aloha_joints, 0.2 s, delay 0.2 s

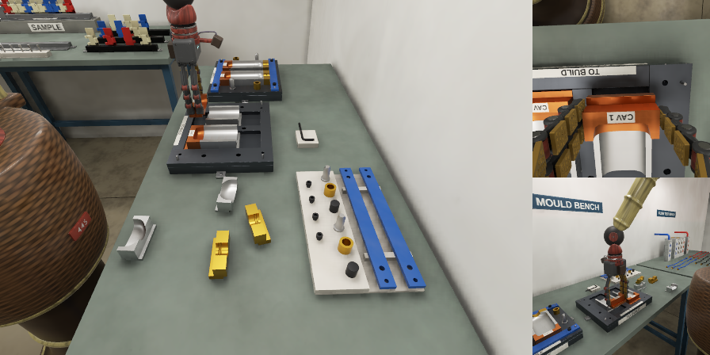R joints -52 16 36 95 0 32 -135, 356 414 97, 0 0 -100, -12 99 0, 84. Torso joints 315. Camera 629 -334 481, -7 74 -67, 100 9 -1
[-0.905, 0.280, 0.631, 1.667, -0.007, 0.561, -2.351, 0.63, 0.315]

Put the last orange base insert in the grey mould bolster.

[-0.904, 0.283, 0.634, 1.667, -0.007, 0.554, -2.350, 0.56, 0.315]
